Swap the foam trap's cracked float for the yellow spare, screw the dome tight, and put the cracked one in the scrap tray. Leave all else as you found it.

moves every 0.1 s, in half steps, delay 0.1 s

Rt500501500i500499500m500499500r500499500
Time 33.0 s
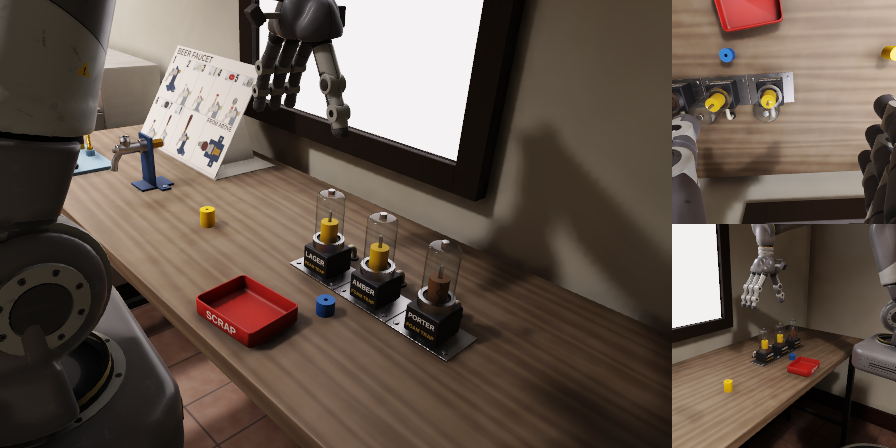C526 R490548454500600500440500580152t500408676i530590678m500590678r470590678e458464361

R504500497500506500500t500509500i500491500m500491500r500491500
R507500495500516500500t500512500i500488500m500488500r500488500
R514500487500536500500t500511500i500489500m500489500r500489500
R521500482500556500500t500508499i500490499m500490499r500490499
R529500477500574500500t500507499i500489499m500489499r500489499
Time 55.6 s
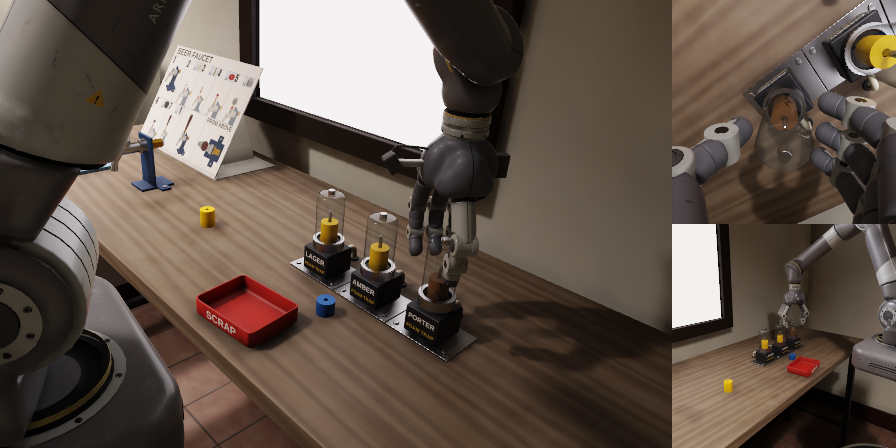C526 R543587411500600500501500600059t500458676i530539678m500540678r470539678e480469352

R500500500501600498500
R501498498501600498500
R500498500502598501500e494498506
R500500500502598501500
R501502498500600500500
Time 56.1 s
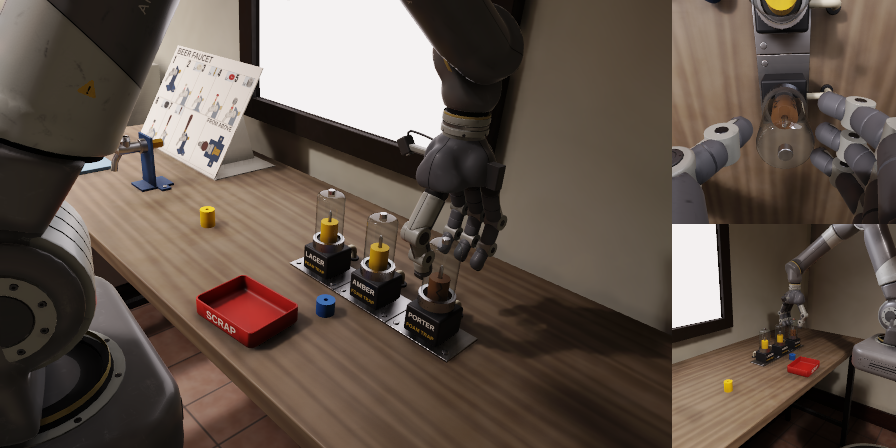C526 R543587411500600500583500556059t500458676i530539678m500540678r470539678e477468355

R498500499500600500500
R499500502500600500500
R500500500500600500500
R500500500500600500500
R498500499500598500500
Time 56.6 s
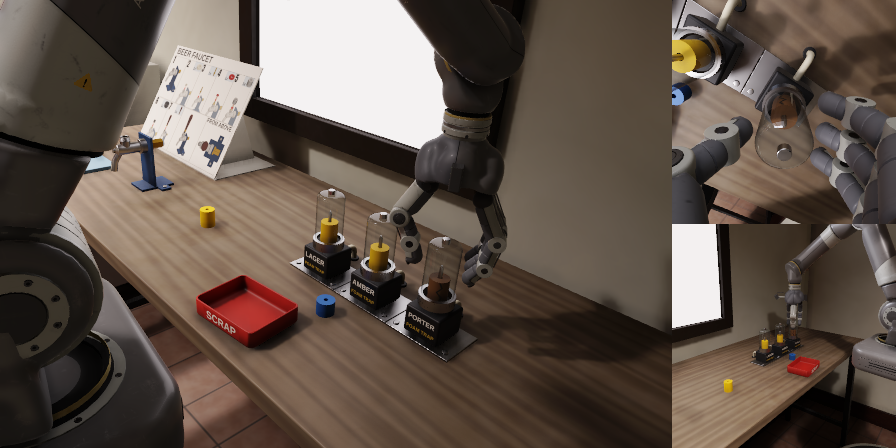C526 R543587411500600500593500463059t500458676i530539678m500540678r470539678e475468359

R500500500501598498500
R500500500501600498500
R498500499500600500500
R501500498500600500500
R500500500500600500500
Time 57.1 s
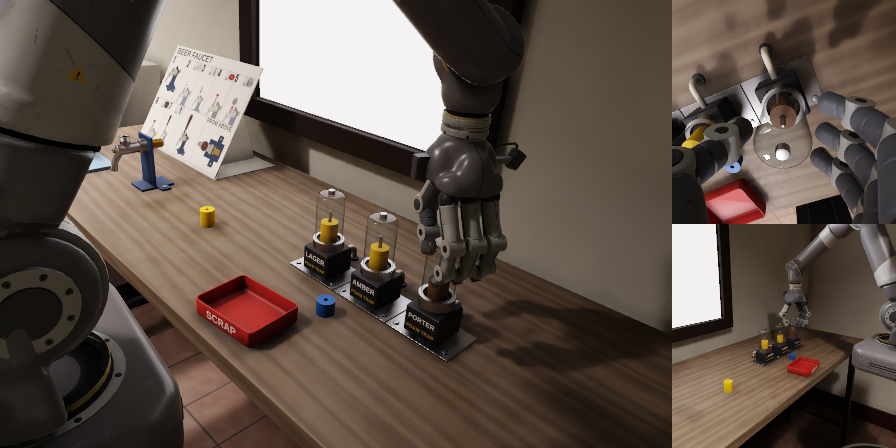C526 R542587411500600500523500403059t500458676i530539678m500540678r470539678e472468363

R500500500500598500500t500501500i500498500r500499500e493502508
R499500502500588500500t500509500i500490500m500491501r500490500
R502500501500572500500t500512500i500487500m500489501r500488500
R503500504500546500500t500512500i500487500m500488500r500488500
Rt500499500i500489500m500487500r500488500
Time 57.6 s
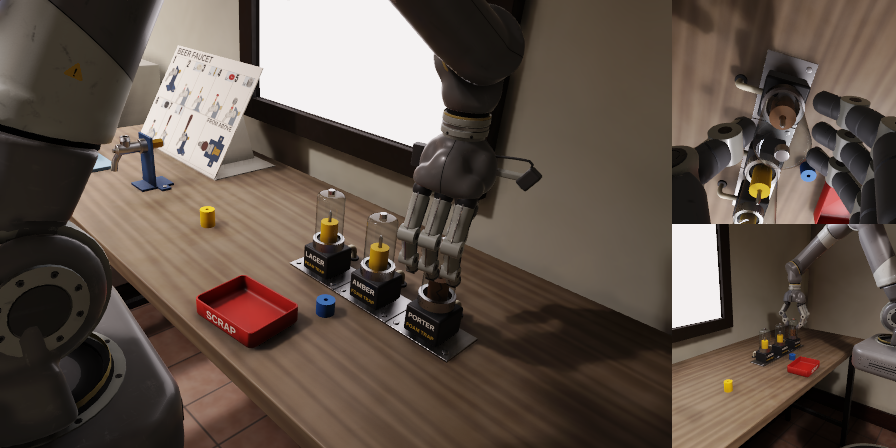C526 R543587411500600500440500420048t500463676i530532679m500535678r470533678e470468366

R500500500500486500500i500494500m500499499r500494500
R500500500500458500500i500495500r500494500
R502500501500434500500t500510498i500498499m500496498r500499499
R501500503500412500500t500519495i500494497m500490497r500495497
R499498502500402500500t500526492i500491496m500485496r500492496
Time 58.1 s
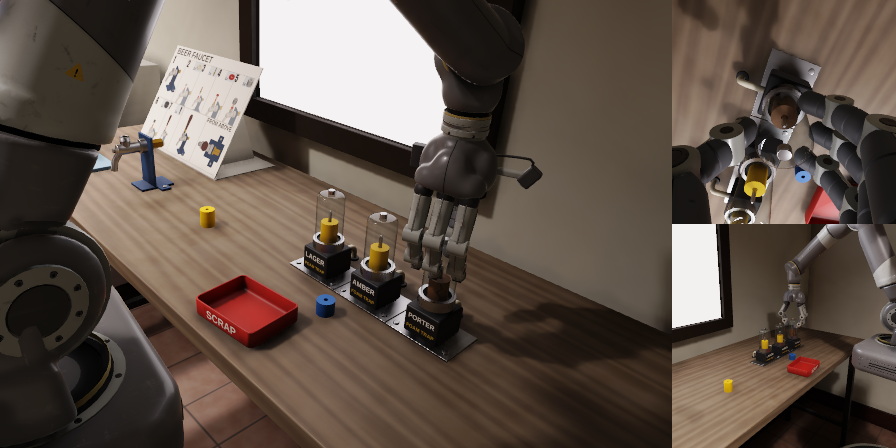C526 R543587412500600500459500409047t500464676i530521678m500534678r470522678e471469365

R497498501500400500500t500524492i500491497m500483496r500492497
R496498498500398500500m500481495
R496498498500398500500m500479495
R496498498500400500500r500499500
R496498498502400501500
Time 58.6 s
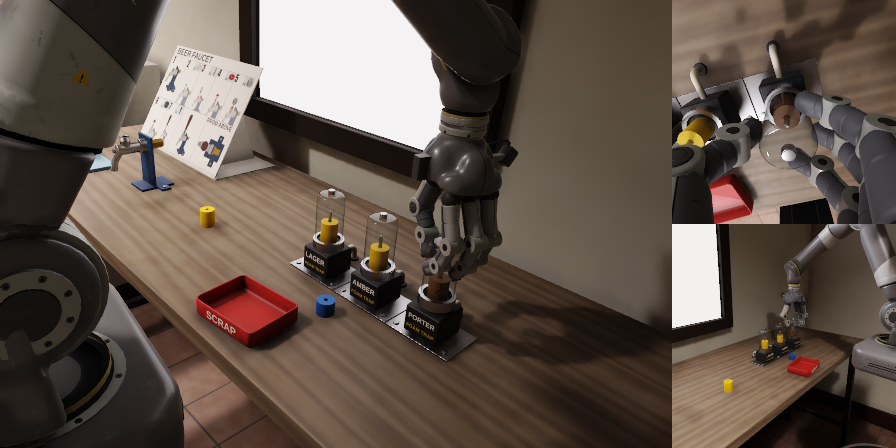C526 R542587412501600499552499414042t500469675i530518677m500535678r470515675e473468362

R497498496502400501500
R497498496500400500500
R497498496499400502500
R499498497499398502500
R499498497499400502500
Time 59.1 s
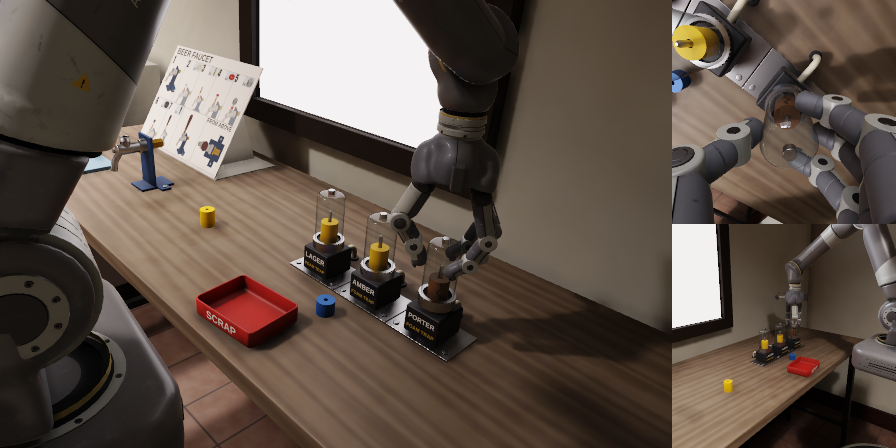C526 R542587411501600500600499494042t500470675i530518677m500536679r470515675e475468358

R499498497499400502500e513500480
R499498497499398502500
R500498496499398502500
R499498497499400502500
R501498498499400502500
